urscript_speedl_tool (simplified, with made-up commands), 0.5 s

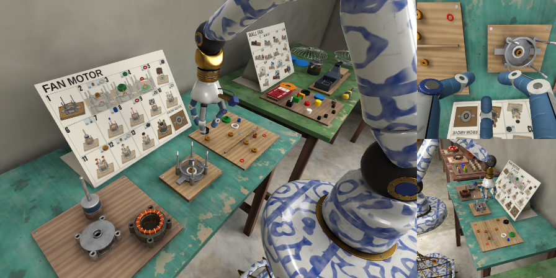R 21 403 582, 2 100 -2, -94 1 -34, 39, tips 0 -28 146, 24 14 147, -24 14 146. Base. Camera 542, 5 62 79, 100 -8 0

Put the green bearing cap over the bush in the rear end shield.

speedl(in_tool([-0.163, -0.147, 0.032, -0.01, -0.02, 0.00]), a=5)
rq_move(184)
set_thumb([0.000, 0.000, 0.000])
set_index([0.000, 0.000, 0.000])
set_middle([0.000, 0.000, 0.000])
set_base([0.000, 0.000, 0.000])
